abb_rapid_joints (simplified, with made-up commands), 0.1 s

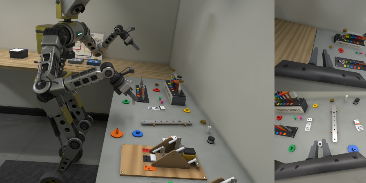R joints 6 47 5 111 -119 69 -12, 488 -332 124, 64 30 -71, 43 -90 0, 15. L joints 18 47 8 128 -139 90 24, 476 351 253, 79 3 -62, 4 -100 0, 17. Torso joints 412. Base. Camera 487 -1275 535, 1 93 -37, 99 3 10
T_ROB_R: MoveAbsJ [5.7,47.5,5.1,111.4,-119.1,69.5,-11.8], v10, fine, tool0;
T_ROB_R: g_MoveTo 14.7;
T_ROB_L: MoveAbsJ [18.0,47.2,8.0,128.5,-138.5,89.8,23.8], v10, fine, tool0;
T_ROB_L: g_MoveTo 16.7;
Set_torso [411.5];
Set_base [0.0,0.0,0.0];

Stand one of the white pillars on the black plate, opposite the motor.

T_ROB_R: MoveAbsJ [14.1,45.2,-3.8,112.2,-121.0,71.9,-9.6], v400, fine, tool0;
T_ROB_R: g_MoveTo 0.0;
